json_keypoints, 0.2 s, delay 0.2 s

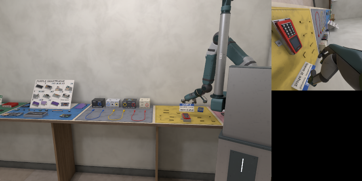R 232 444 961, 62 26 -74, -39 92 0, 32, tips 16 15 108, 16 80 109, 6 43 74. Base. Camera -1216 -21 1405, 80 56 -22, 57 -82 -1
{"arm": {"points": [158.1, 413.5, 1050.7, 242.0, 420.5, 961.3, 222.0, 468.4, 961.3], "thumb": [15.5, 14.6, 108.1], "index": [15.6, 79.5, 109.2], "middle": [6.3, 43.4, 74.0]}, "base": [0.0, 0.0, 0.000]}

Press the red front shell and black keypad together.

{"arm": {"points": [158.6, 413.2, 1078.3, 242.6, 419.9, 988.9, 222.4, 468.2, 988.9], "thumb": [15.5, 14.3, 108.8], "index": [15.5, 78.8, 109.1], "middle": [6.4, 43.5, 74.2]}, "base": [-0.1, 0.0, 0.000]}
